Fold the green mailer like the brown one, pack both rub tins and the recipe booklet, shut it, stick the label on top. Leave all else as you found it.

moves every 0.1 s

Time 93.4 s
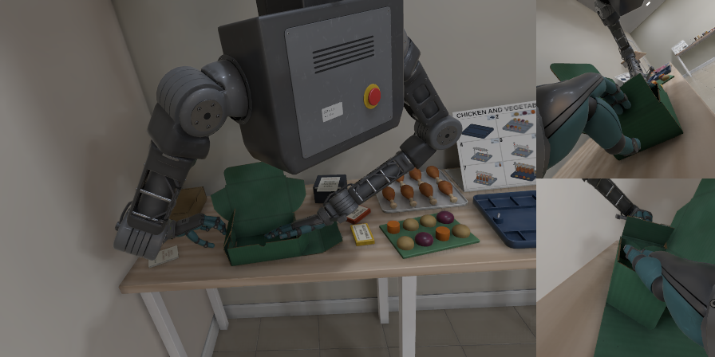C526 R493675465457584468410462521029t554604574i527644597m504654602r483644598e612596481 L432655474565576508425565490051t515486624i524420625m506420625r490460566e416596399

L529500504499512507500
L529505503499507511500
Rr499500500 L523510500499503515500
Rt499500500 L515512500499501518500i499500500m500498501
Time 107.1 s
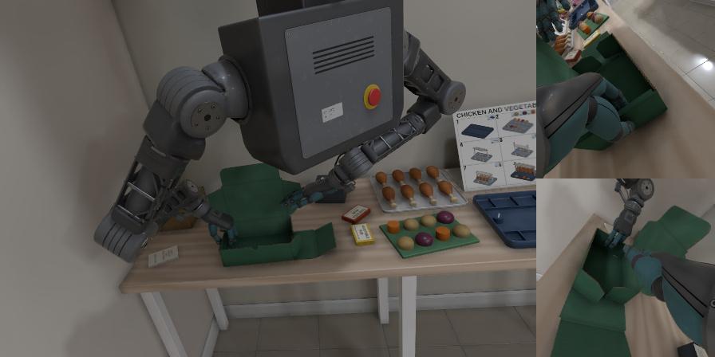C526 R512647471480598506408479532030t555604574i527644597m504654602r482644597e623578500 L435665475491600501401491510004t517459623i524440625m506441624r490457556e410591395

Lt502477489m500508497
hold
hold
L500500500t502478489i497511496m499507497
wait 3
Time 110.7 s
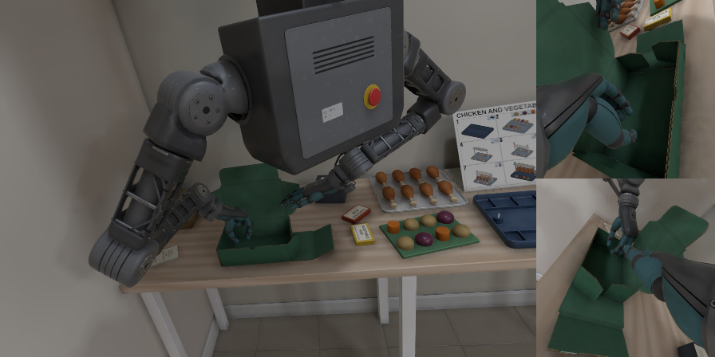C526 R512647471480598506408479532030t555604574i527644597m504654602r482644597e623578500 L451662475500600499418500443023t515472624i523434625m506434625r490460567e415593378

L502532500501489500500
L501525499500493500500
L500519500
L500516500
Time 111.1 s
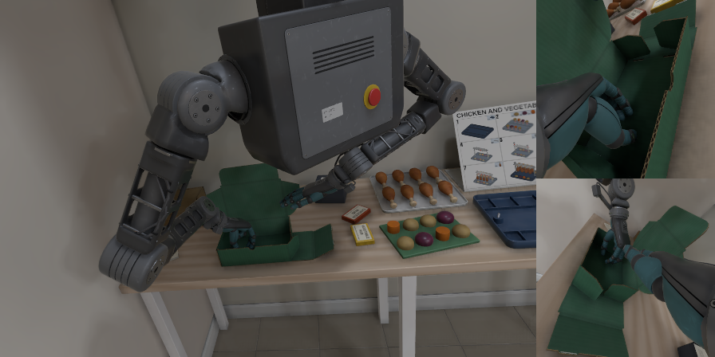C526 R512647471480598506408479532030t555604574i527644597m504654602r482644597e623578500 L452671475500600500423500436023t516473624i523434625m506435625r490460567e419596377

L500512500
hold
L500512498
Lt499494499i500501500m500502500r500499498
Lt499490498i499503499m500504499r500500497
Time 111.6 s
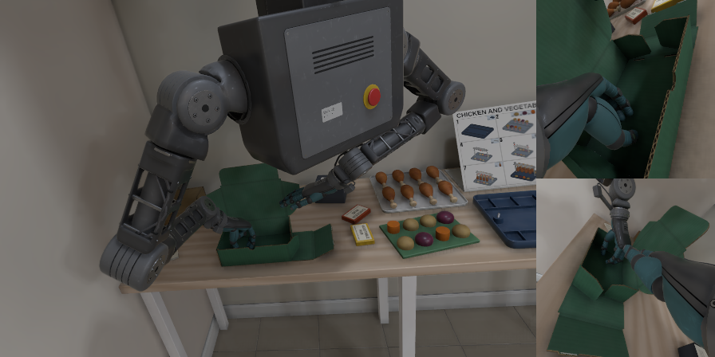C526 R512647471480598506408479532030t555604574i527644597m504654602r482644597e623578500 L452671476500600500423500436023t517474624i524435625m506436625r490460565e420596378

Rt507495503i499497504m500499502r500500501 Lt499489498
Rt522473517i499487514m501490510r501486512 Li499504499r500500497
Rt518444535i498474522m502473519r504435522 Lr500500497
Rt488419545i498473519m502465519r507403491 Lr500500497
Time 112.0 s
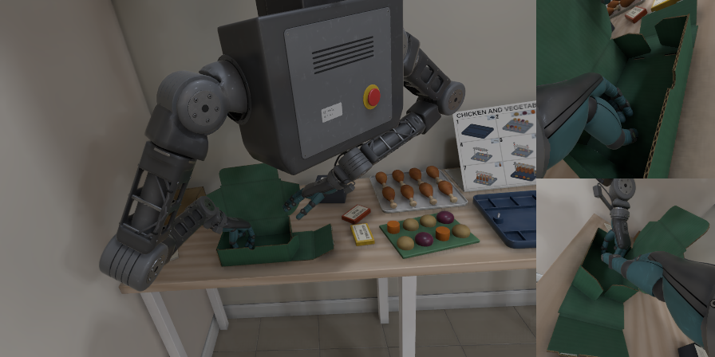C526 R511647471480598506408479532049t577565600i525625615m506634618r484599619e623578500 L451671475500600499423499436019t518472624i523437624m506439624r490460562e419597378

Rt442411532i498476513m501469512r507419456
Rt448441515i499487506m500480505r505464451 Lr500499497
Rt464468499m500489501
Rt488488497r500500492
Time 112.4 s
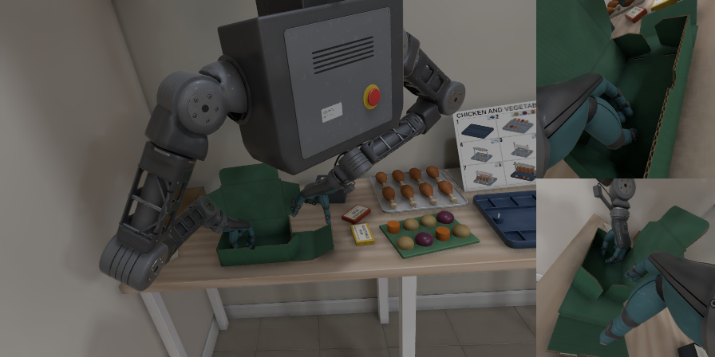C526 R511647471480598506408479532096t520491624i524604625m506607625r490540568e623578500 L451671475500600499423499436019t518472624i523437624m506439624r490459558e419597378

Rt493501500i500497501m500495500r500500497 Li500502500r500499498
R500500496499506499500t497515501i500488501m500488500 Lt498493499i500501500m500499500
R498500492498513498500t498515501i500489500m500488500 Lt498495499m500498500r500499499
R495500488497518497500t499510500i500491499m500488500 Lt498496500i500500501r500499500
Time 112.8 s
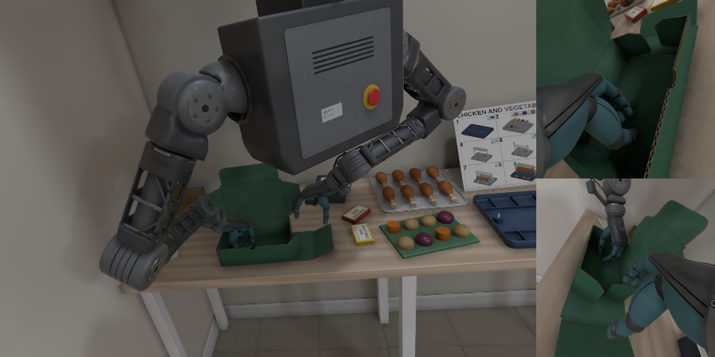C526 R511647469482598506412481543075t515503625i524592626m506595625r490540566e622581497 L451671476500600499423499436020t518472624i523437624m506438624r490458557e419597378

R495500488497519496500t500508499i500492499m500488500 Lm500498501r500500501
R496500488497518496500t500509500i500489500m500488500 Lt498495500
R496501489498518497500t500506500i500496500m500497500r500500499 Lt498495499i500499500r500500501
R496501489498518497500t500501500i500498500m500498500r499500500 Lt497496499i500498500m500499500r500500501
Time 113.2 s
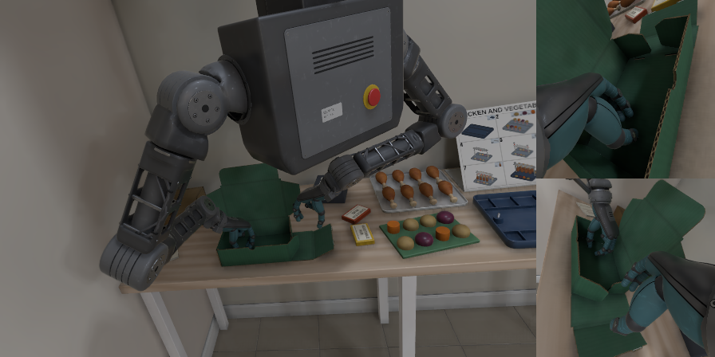C526 R508648465488599506425487565057t515512625i524583625m506584625r490540566e617591485 L451671476500600499423499436020t518473624i523437624m506436624r490458558e419597378

R495501488497519497500t500506500i500496500m500496500r500500499e483521470 Lt497497500r500501502
R495500489497518496500t501519497i499489499m500489498r500500497 Lr500501503
R495500489497518496500t500502500i500498500m500498500r501500500 Lt498494499i500500501m500501500r500500502
R496501489497518496500t500495500r500500501 Lt498492499i500501500r500499499
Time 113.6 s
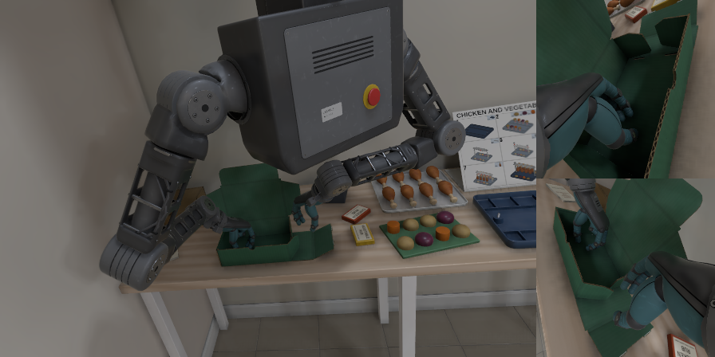C526 R506648460494600503445494583043t515520624i523578625m506578625r490540565e610599473 L451671476500600499423499436020t518472624i523437624m506436624r490459560e420596378

R496501489498518497500 Lt498493499r500499497
R496502489498518497500 Lt498494499
R496504489498518497500 Lt498495499i500499500m500499500
R497512492498514497500t500499500 Lt497496500i500499501r500500501
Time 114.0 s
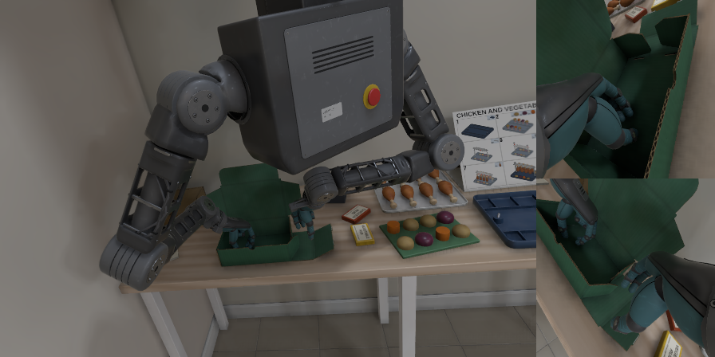C526 R504649455499600501467499594051t515514624i523580625m506580625r490540566e602604459 L451671476500600499423499436020t518472624i523437624m506437624r490458558e419596378

R497521496499508498500
R498528500499503499500e492504499 Lt498495499
R496529501e493504504 Lt498496499
R489521506 Lt498497500r500501501
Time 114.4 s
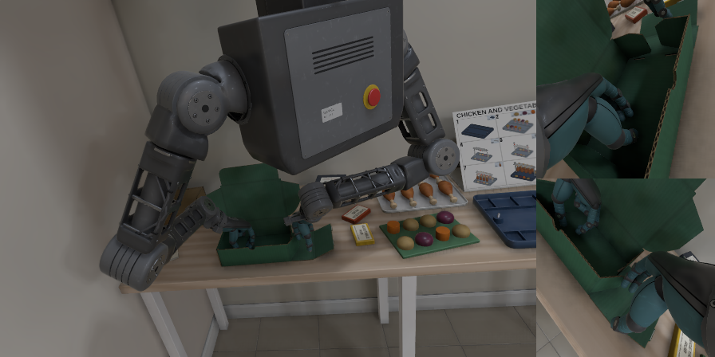C526 R502660455500600500472500596052t515513624i523580625m506580625r490540566e598606457 L451671476500600499423500436021t518473624i523438624m506436624r490458559e419597378

R481511508 Lm500499501
R473503507 Lr500501501
R472501502500500500500 Lr500500501
R472500494 Lt497497500i500497501r500500501
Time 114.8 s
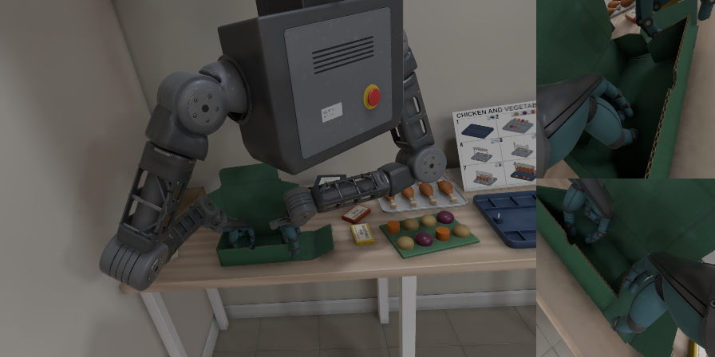C526 R491662457500600500472500596052t515513624i523580625m506580625r490540566e589608455 L451671476500600499423499436021t518473624i523438625m506436625r490459560e419597378

R475499489 Lt497498500r500500502
R489491494 Lt497499500
R506481505e505500505 Lr500500502
R517470510e515498509 Lm500499500
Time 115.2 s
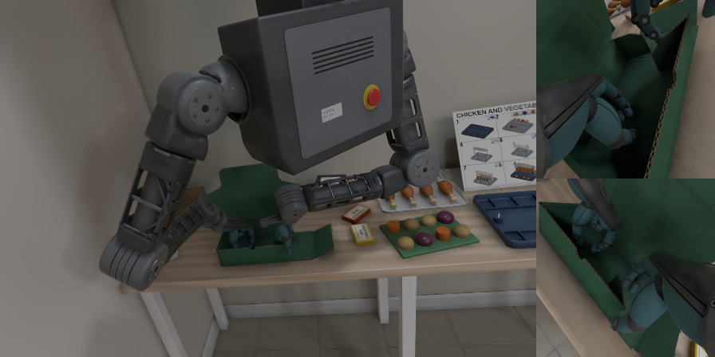C526 R488657457500600500472500596052t515513624i523580625m506580625r490540566e584610453 L451671476500600499423500436021t518473624i523438625m506436625r490459562e419597378

R516462508e513497506 Lr500501502
R511470503 Lt497499500
hold
Lt498497500
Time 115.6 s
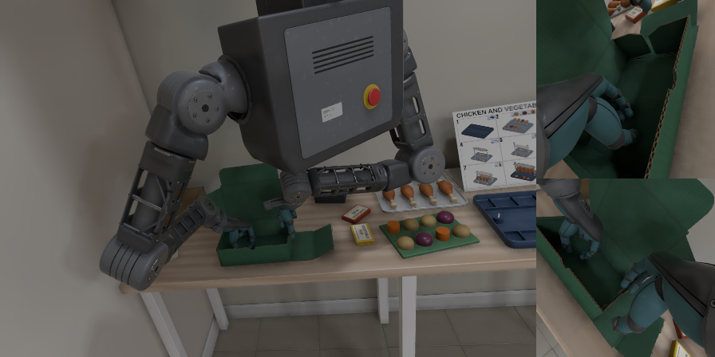C526 R491647458500600500471500596052t515513624i523580625m506580625r490540566e588609455 L451671476500600499423499436021t518473624i523438625m506435624r490460564e420596378

Lt498496499i500498500r500499499
R501500500 Lm500501500r500499498
Lt498495499r500499498
R502500501 Lt498492499i500500501m500502500r500500497
R503499501 Lt498488498i500502500m500504499r500500497
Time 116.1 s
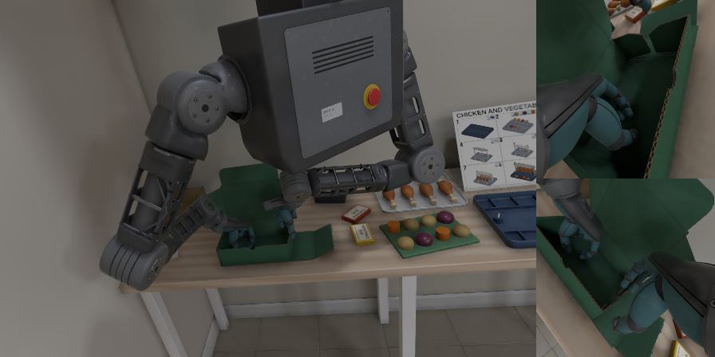C526 R491647458500600500472500596052t515513624i523580625m506580625r490540566e588609455 L451671476500600499423500436021t518473623i523438624m506436624r490459561e420596378

Lt499487498
Lt498489498r500499497
Lt498494499i500500501m500499501
Lt498499500i500499501m500497501r500499498
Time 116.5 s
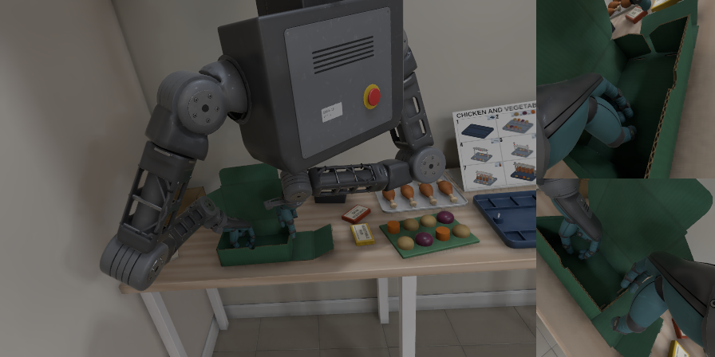C526 R492647458500600500472500596052t515513624i523580625m506580625r490540566e588609455 L451671476500600500423500436014t517467623i523438624m506439624r490458558e420597378

R507502500500499500500 Lt498501501i500497501m500497501r500500501
R522506500500496500500 Lt498502501m500497501
R537509501500493500500 Lr500501503
R544510502500492500500 Lt498503501i500497501r500501503
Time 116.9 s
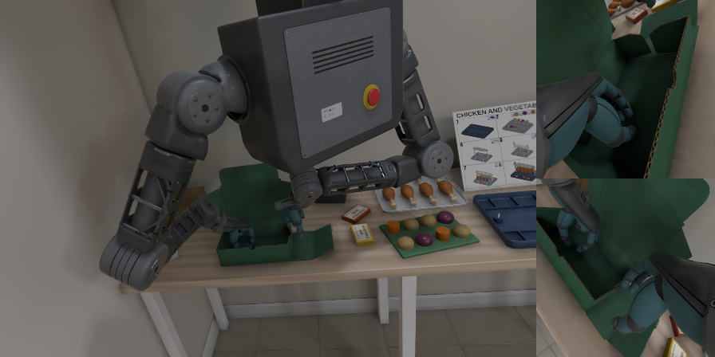C526 R499649458500600500467500594052t515513624i523580625m506580625r490540566e597606458 L451671476500600500423500436015t517467623i523438624m506437624r490458559e420596378

R544510502500491500500 Lt498504501r500501503
R544511501500491500500e541477528 Li501496501r500501503
R544510501500491500500e537475529
R543510501500492500500 Lm500497501r500500502
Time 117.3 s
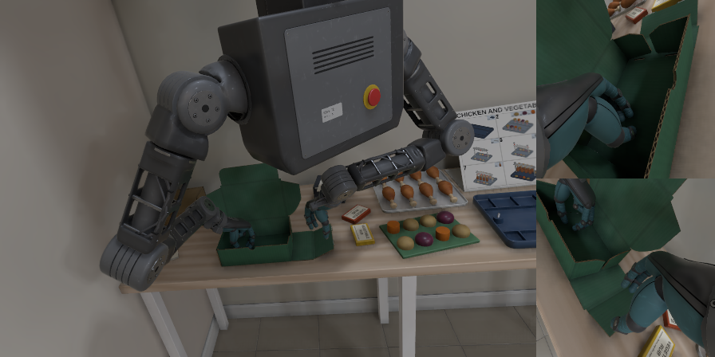C526 R517653459500600500455500589052t515513624i523580625m506580625r490540566e615597469 L451671476500600500423500436015t517468623i523438624m506437624r490460563e420597378

R542510501500492499500
R542511501500492499500 Lt498504501
R537514501500493500500 Lr500500501
R524520501500495500500
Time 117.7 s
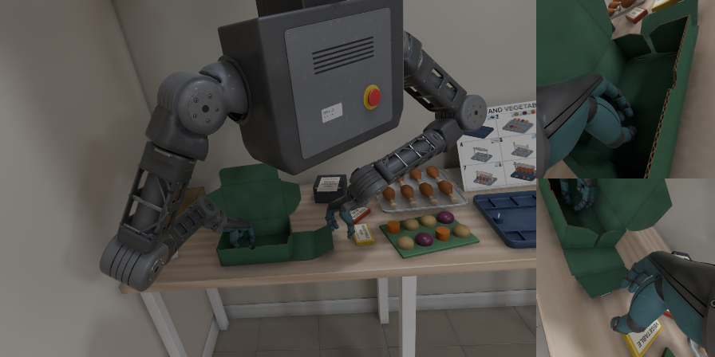C526 R533658459500600500445500584052t515513624i523580625m506580625r490540566e626585478 L451671476500600500423500436015t517468623i523439624m506437624r490459564e420597378

R510524500
R502526500
R498523500501500501500
R492514500506500504500 Lm500498501
